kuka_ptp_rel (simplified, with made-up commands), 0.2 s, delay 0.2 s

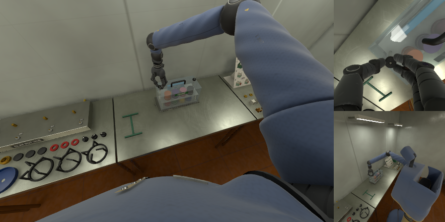R joints 98 8 -122 74 -62 16 -80, 882 29 215, 0 0 -100, -52 -85 0, 18, tips 0 -20 176, 15 19 177, -15 21 178. Torso joints 938. Base. Head -2 54. Camera 134 -6 893, 58 -2 -81, -4 -100 0

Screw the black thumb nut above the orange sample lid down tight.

PTP_REL {A1 -1.37, A2 0.43, A3 1.69, A4 -0.62, A5 -1.08, A6 -1.52, A7 18.09}
GRIP(3.0)
SET_torso({t1 6.5})
